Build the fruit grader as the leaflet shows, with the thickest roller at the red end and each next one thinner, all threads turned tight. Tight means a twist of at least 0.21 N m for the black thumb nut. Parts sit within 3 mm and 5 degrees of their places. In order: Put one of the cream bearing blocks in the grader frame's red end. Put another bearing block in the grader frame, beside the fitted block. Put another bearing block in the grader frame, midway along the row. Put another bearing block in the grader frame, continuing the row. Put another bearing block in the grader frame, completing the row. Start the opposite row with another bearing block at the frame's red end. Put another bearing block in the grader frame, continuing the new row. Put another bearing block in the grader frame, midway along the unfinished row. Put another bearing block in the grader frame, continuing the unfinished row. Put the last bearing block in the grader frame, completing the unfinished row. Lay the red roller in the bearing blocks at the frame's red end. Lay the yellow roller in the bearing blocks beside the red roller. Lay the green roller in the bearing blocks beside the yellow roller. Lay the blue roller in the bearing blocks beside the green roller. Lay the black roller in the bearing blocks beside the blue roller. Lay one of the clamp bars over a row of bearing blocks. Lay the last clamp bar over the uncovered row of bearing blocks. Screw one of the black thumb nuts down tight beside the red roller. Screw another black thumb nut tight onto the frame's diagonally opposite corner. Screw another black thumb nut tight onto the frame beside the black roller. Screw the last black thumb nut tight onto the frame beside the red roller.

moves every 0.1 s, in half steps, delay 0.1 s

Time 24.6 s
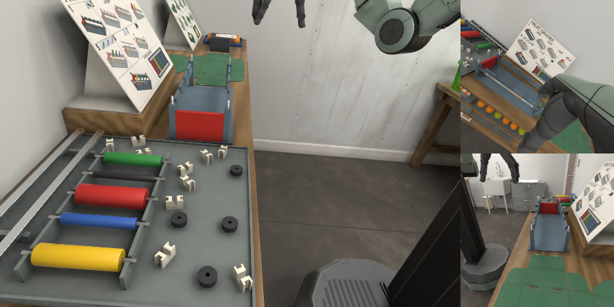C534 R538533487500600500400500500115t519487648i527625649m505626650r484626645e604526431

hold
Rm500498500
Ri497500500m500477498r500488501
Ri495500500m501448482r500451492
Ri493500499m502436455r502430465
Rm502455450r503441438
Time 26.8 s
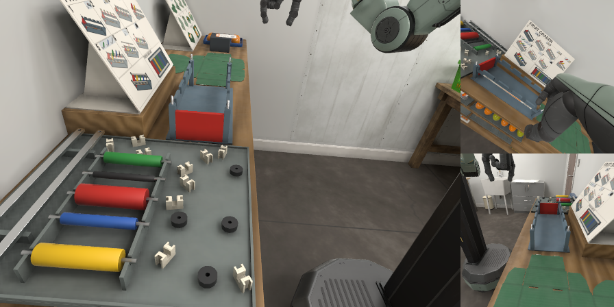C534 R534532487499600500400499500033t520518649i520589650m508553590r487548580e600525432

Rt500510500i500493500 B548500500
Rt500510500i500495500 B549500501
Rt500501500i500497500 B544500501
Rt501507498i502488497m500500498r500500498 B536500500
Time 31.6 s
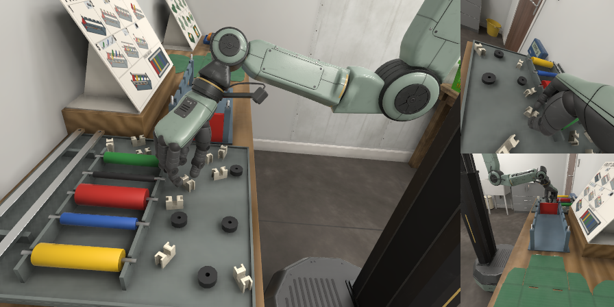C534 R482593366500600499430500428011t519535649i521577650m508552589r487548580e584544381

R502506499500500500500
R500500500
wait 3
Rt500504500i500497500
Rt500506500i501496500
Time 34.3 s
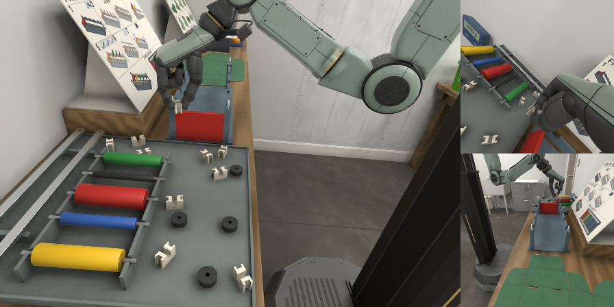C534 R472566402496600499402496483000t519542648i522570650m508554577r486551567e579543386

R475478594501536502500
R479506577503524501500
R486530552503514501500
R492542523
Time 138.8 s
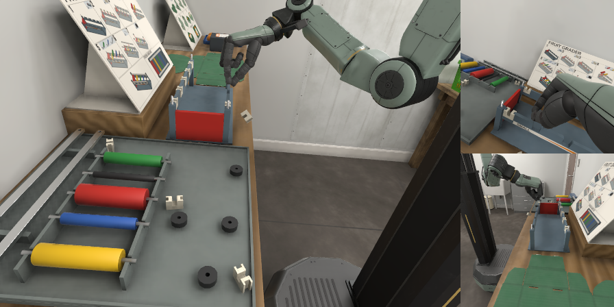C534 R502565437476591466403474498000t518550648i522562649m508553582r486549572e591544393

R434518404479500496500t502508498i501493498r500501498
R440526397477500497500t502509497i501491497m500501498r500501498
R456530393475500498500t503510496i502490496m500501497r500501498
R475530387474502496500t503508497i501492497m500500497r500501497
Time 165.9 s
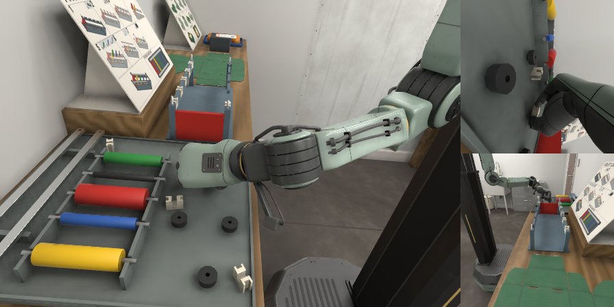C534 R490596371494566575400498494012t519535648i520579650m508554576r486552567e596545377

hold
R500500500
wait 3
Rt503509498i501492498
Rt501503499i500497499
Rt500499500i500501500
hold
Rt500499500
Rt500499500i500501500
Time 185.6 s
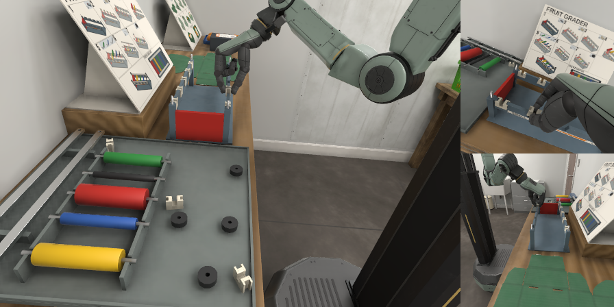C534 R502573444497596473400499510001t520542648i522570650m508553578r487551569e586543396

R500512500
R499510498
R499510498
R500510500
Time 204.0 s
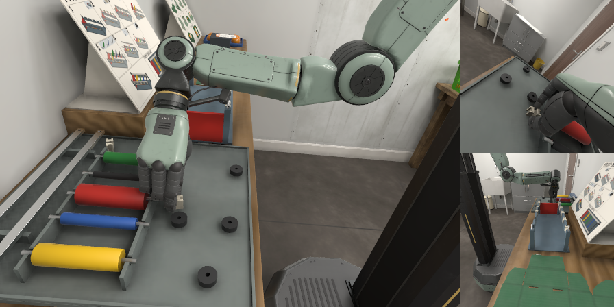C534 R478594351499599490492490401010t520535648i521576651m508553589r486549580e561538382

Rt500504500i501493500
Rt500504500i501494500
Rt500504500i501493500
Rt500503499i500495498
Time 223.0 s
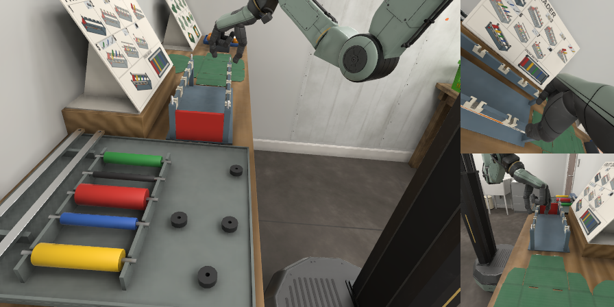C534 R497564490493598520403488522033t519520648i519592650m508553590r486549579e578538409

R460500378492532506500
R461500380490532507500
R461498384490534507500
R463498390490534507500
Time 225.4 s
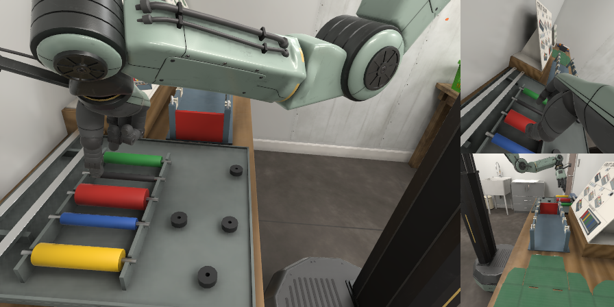C534 R451570348480598501504499600033t519520648i520592650m508553590r486549579e543524353

hold
hold
R500514500
R500530500
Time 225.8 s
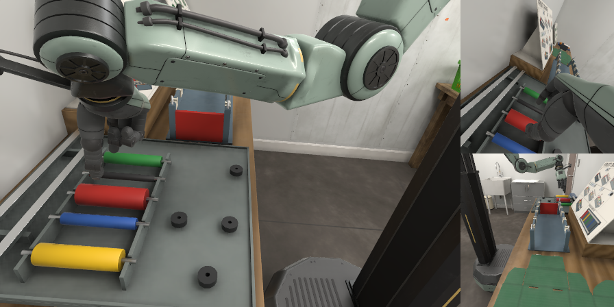C534 R451570348480598500503500600033t519520648i520592650m508553590r486549579e543525353

R500538500
R500540500
R500542500
R500542500
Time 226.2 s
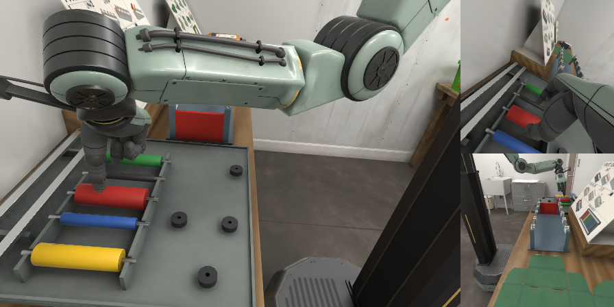C534 R451578348480598500503500600033t519520648i520592650m508553590r486548579e544525353

R500540500
R500538500
R500536500
R500530500
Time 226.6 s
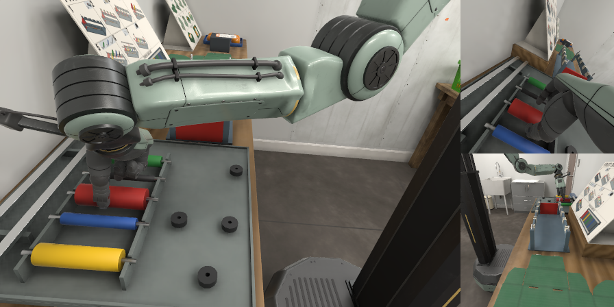C534 R451587348480598501504500600033t519520648i520592650m508553590r486549579e543525353

R500516500
hold
hold
Rt500502500i500499500
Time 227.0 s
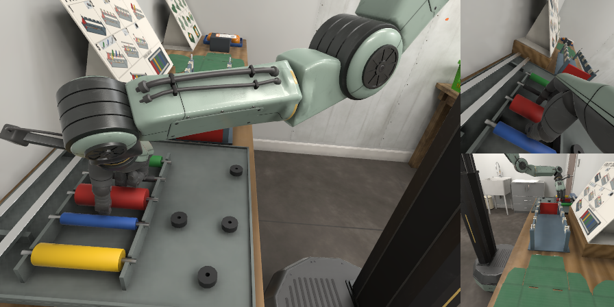C534 R451591348480598500503500600033t519520648i520592650m508553590r486548579e543524353

Rt500505500i500495500
hold
Rt500504500i500495500
Rt500504500i500496500
Ri500496500
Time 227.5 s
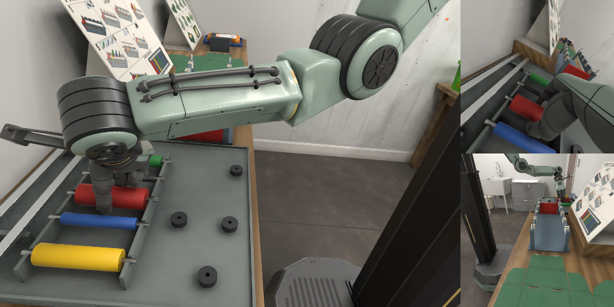C534 R451591348480598500503500600026t519525648i520587650m508553590r486549579e543524353

Rt500503500i500496500
Rt500504500i499500500
hold
Rt500502500i500496500
Rt500507499i501489498m500500497r500500498
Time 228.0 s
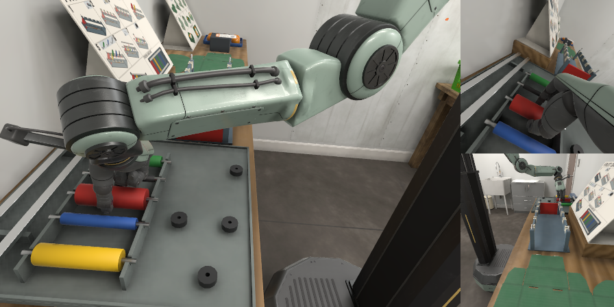C534 R451591348480598500503500600021t520529649i520585650m508553590r486548579e543524353

Rt501512497i502484496m500499496r500500496
R500496500t501514497i502484496
R500478500t501516496i502484496m500500496r500500497
R502456504m500500496r500500497
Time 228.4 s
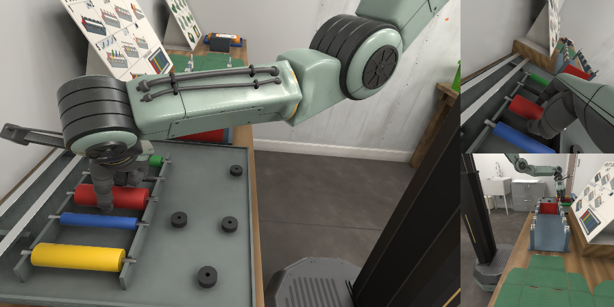C534 R451591348480598500503500600019t520529649i520582650m508552586r486549576e543524353

R510442522498500501500m500500496r500500497
R518438542496500500500m500500496r500501497
R526444561493500499500m500500496r500501497
R533454577491498500500
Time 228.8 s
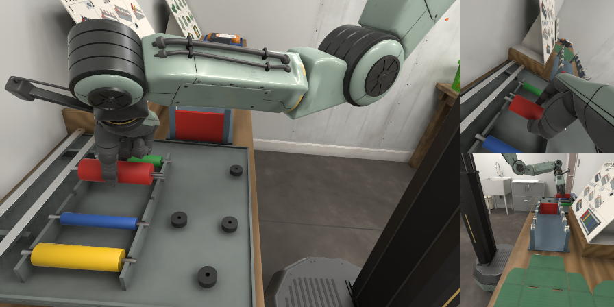C534 R454578354480598498503503600019t519529648i520582650m509552580r486549572e547528357

R539462590492498501500m500501497r500501497
R545464603489500500500
R550464611487500499500
R552462615487500499500m500501499r500502498
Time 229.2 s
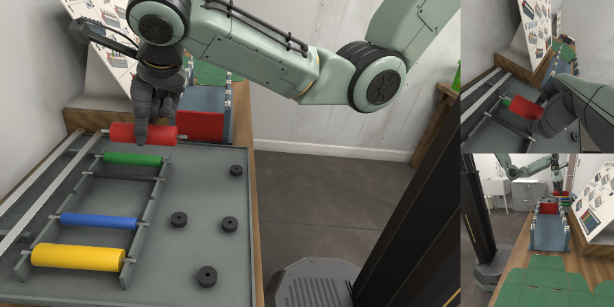C534 R463570375480597489502512599019t519529648i520582650m509553577r486550569e557535368

R550462616487500499500
R550462616487500499500
R549464614487500501500
R551468613489500500500
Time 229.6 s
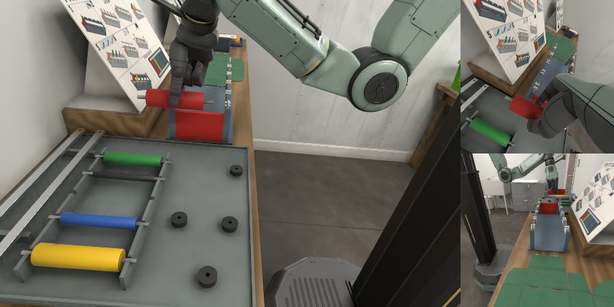C534 R474561400480595477501523597020t519529648i520582650m509554576r486552567e566540379

R550480611491500500500
R540518587496500500500
R524554555497500499500
R513564525
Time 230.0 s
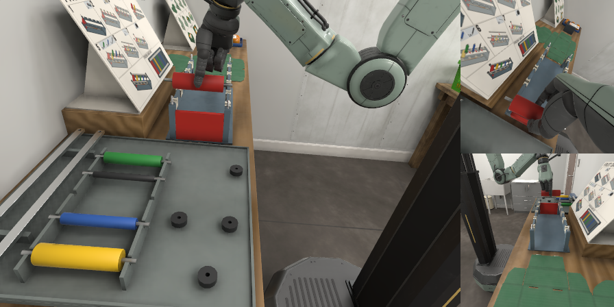C534 R484562421480593471501530595020t519529648i520582650m509554576r486552567e571541387

R502554506
R499530498
hold
hold
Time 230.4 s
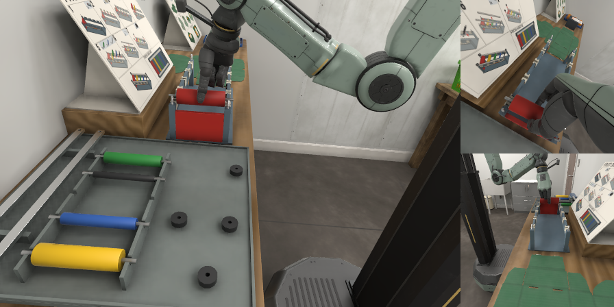C534 R485571423480593471501530595020t519529648i520582650m509554576r486552567e576542386

hold
R500502500500502500500
hold
R500504500
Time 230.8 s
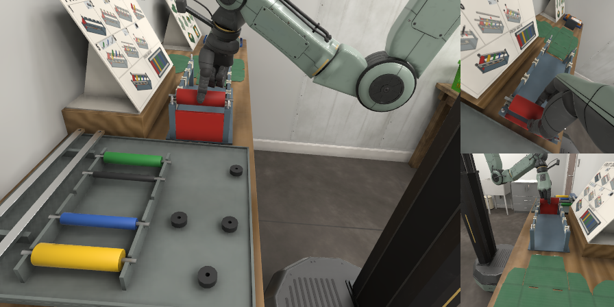C534 R485572423480594471502530595020t519529648i520582650m509554576r486552567e576542386

R498508501
R500508500t502515497
R500508500
R500508500
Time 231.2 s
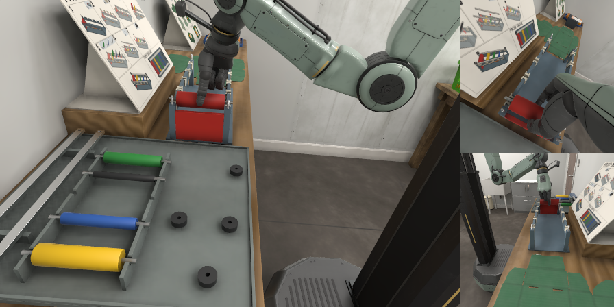C534 R485573423480594471502530595020t519529648i520582650m509554576r486552567e577542386

R500508500
R500508500
R500508500
R500508500
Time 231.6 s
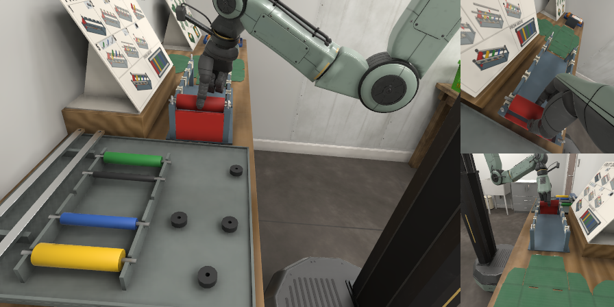C534 R485576423480594471502530595020t519529648i520582650m509554576r486552567e577543386

R500508500
hold
hold
R500500500
hold
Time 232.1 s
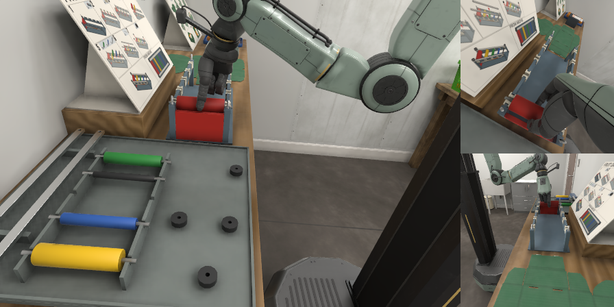C534 R485576423479593471502530595020t519529648i520582650m509554576r486552567e578543386

hold
hold
R500498500
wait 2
Rt503516497i502485497
R500500500t502511498i501489498
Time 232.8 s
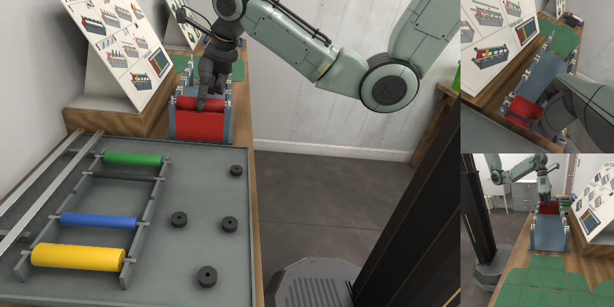C534 R485576423480594471502530595020t520529649i520582650m509554576r486552567e578543386

Rt500503499i500497499
Rt500499500i500500499
hold
Rt500499500i500501500
hold
Rt500497500i500503501
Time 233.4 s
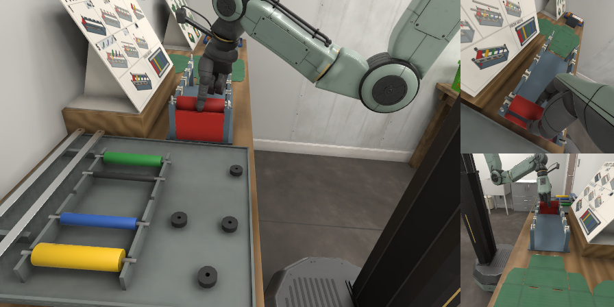C534 R485576423480594471502530595023t519527649i520584649m509554576r486552567e578543386

Rt501495500i500505500m500499504r500498504
Rt500497500m500500507r500497507
Rm499500507r500497509
R500496500m499500507r500498508
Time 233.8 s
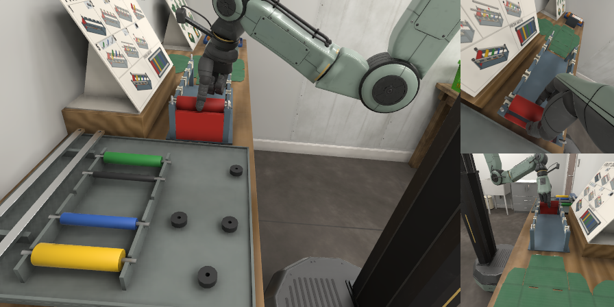C534 R485576423480594471502530595029t520523649i520588650m509553580r486550571e578543386

R500480500m500499506
R501458497r500500503
R498430490
R491416474502500499500m500500502
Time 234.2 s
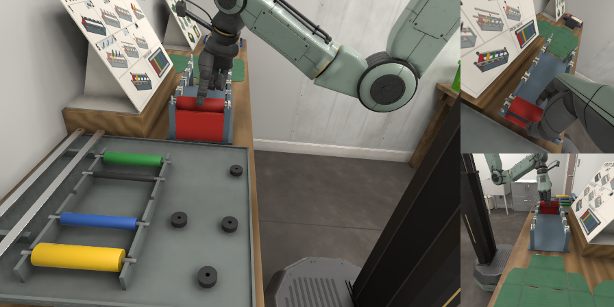C534 R485572423480594471502530595029t519523649i520589650m508552588r486548579e576542386

R478438435502500499500
R470472400504500498500
R464504382504498500500
R463522379504498500500
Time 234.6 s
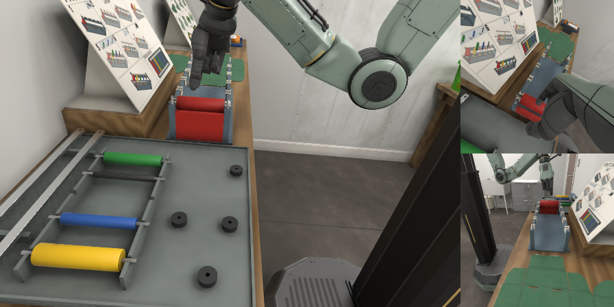C534 R481559410479594473502528596029t519523649i520589650m508552590r486548579e570541384

R465530378504500498500
R465530380504500500500
R464530381504498500500
R464530381503498501500
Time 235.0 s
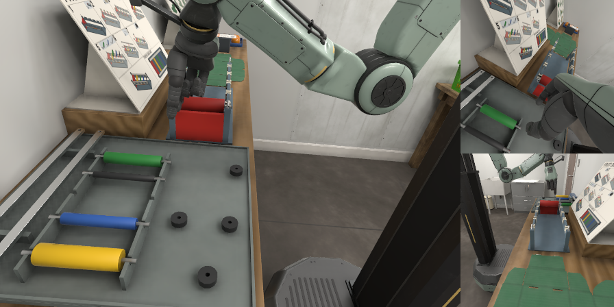C534 R473565383480595478502523597029t519523649i520589650m508552590r486548579e566540375

R465530380503498501500
R465530380504498500500
R464528381
R464528382503498501500
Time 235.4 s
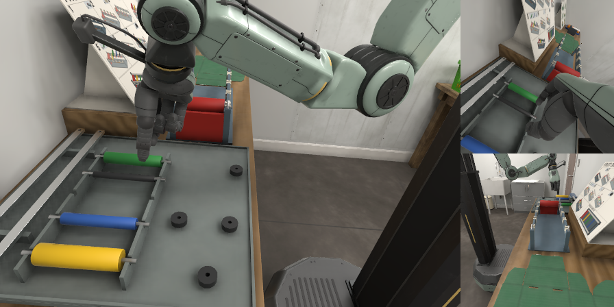C534 R465572357480596482501519598029t519523649i520589650m508552590r486548579e558536364

R466528386503498501500
R468526392502500499500
R471522403502500499500
R473520412
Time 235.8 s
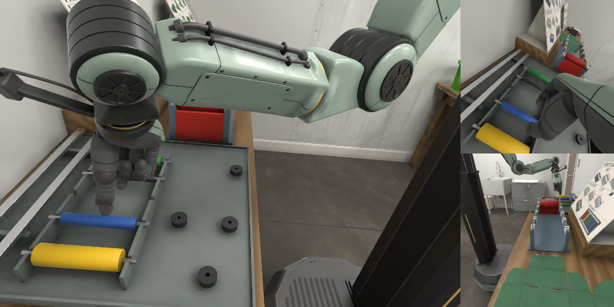C534 R458578332480597485501515599029t519523649i520589650m508552590r486548579e548527351

R478518429
R483512446498498501500
R489506470
R496502491
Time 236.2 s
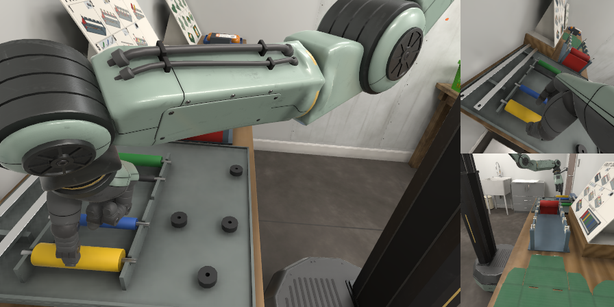C534 R453582315480597486500514599029t519523649i520589650m508552590r486548579e540516340

hold
hold
R495512504
R492524508
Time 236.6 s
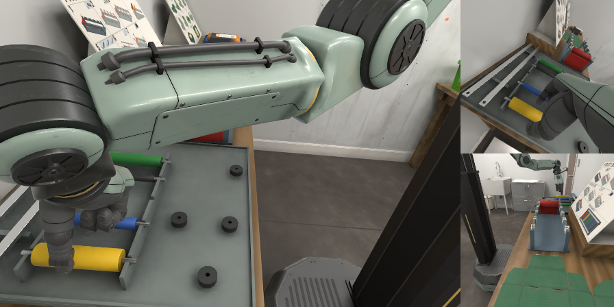C534 R452582314480597485500515599029t519523649i520589650m508552590r486548579e539515339

R491530510
R491530510
R494526507
R499522503
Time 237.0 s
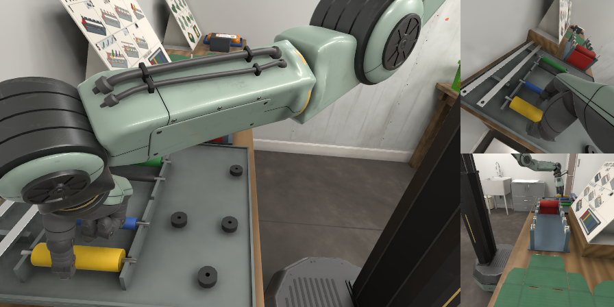C534 R450589316480597485500515599029t519523649i520589650m508552590r486548579e537514339

R500514500
R500504500
hold
hold
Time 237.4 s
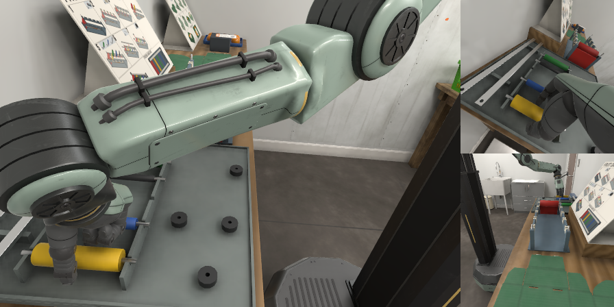C534 R450592316480597485500515599029t519523649i520589650m508552590r486548579e536513339

Rt500502500i500499500
Rt500505500i500496500
hold
Rt500504500i500496500
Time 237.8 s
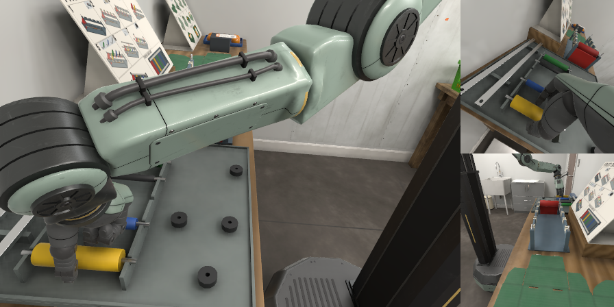C534 R450592316480597485500515599025t519526649i520587650m508552590r486548579e536513339

Rt500504500i500496500
Rt500504500i500496500
Rt500504500i500496500
Rt500504500i500496500
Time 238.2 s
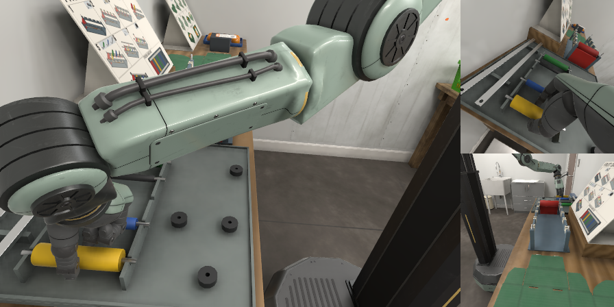C534 R450592316480597485500515599018t520531649i520583650m508552590r486548579e536513339

Rt500499500i500496500
Ri501496500
Rt500504499i500497499m500500499
Rt501512498i501493498m500500497r500500497
Rt501518496i501488497m500499496r500500496
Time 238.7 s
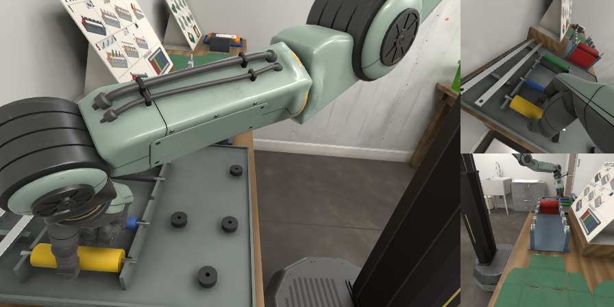C534 R450592316480597485500515599016t520530649i521579650m508552590r486548579e536513339

Ri502487497m500500496
R500496500i502486497m500500496r500500497
R501480502i502486496m500500496r500500497
R502460506m500500496r500500497
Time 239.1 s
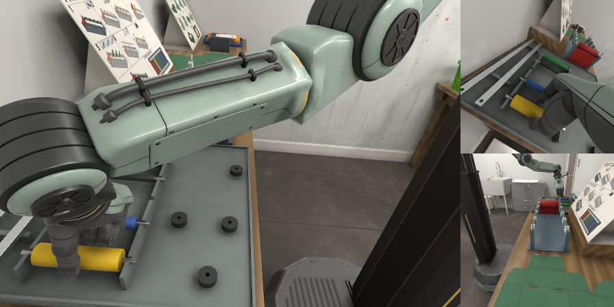C534 R450592316480597485500515599013t520534649i520579650m508552585r486549575e536513339

R505448522m500500496r500501497
R510444537503500501500m500500496r500501497
R515452555
R520464576502500499500t502515496m500501497r500501497
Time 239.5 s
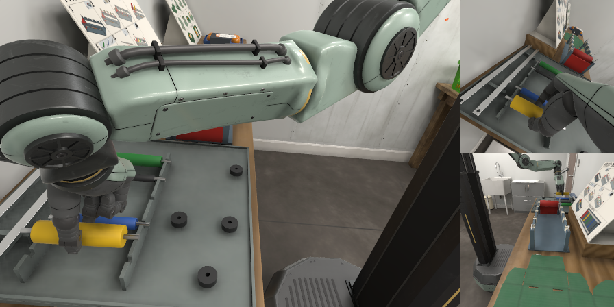C534 R451581320480597486500514599013t519533649i520579650m508552579r486549571e540518343

R525472594504500498500
R530476605
R531476613504500500500m500501499r500502499
R533478616506500499500
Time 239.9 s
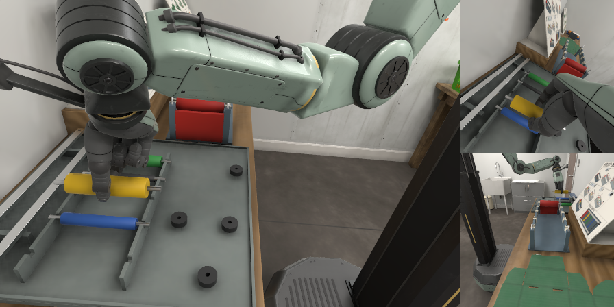C534 R457574340480597487500513599013t519534649i520579650m508553577r486550568e549528354

R531478617506500499500
R530478615506500499500
R530476615506500499500
R533476616506500499500
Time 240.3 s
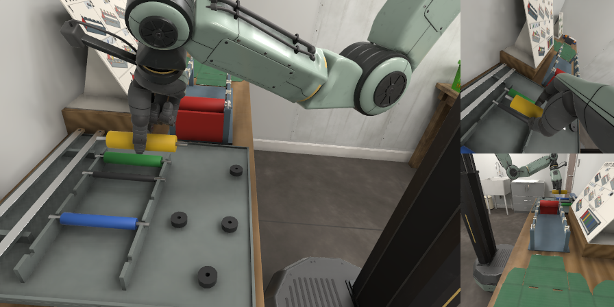C534 R464569366480598490499510600014t519534649i520579650m508554576r486552568e558536366

R532476615506500499500
R530476615507500501500
R530476615507500501500
R533478616506500499500
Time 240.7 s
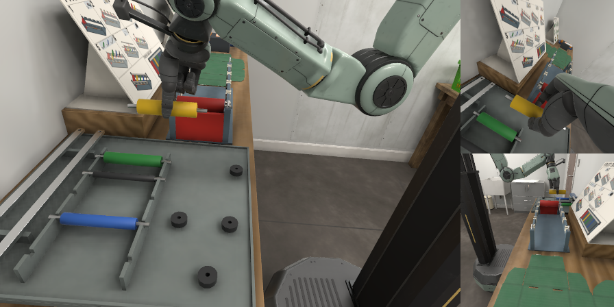C534 R471564392480598493499506600014t519534649i520579650m508554576r486552568e566540375

R531476617506500499500
R530476615506500499500
R530478615506500499500
R530486615
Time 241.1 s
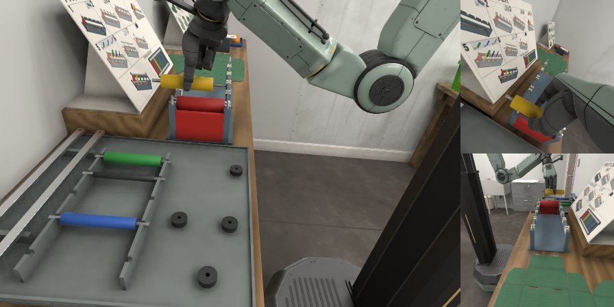C534 R478559418480598496498503600014t519534649i520579650m508554576r486552568e571541382

R530500609504500500500
R522532580
R513560549
R505564522
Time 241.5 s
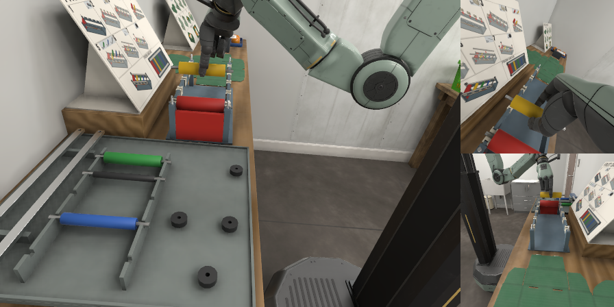C534 R485560440481598498498501600014t519534648i520579650m508554576r486552568e574542387

R500552504
R497530499
R499510498503500501500
hold
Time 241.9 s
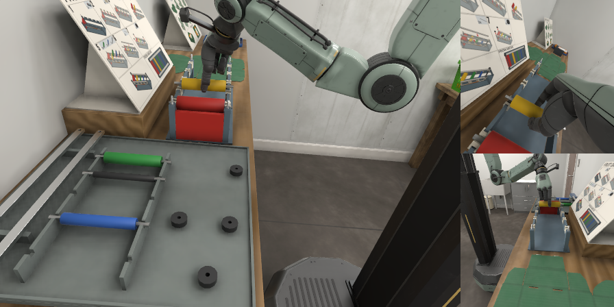C534 R485571443481598499498501600014t519534648i520579650m508554576r486552568e578543387

hold
R500500500
R500502500500502500500t503515496
R500506500
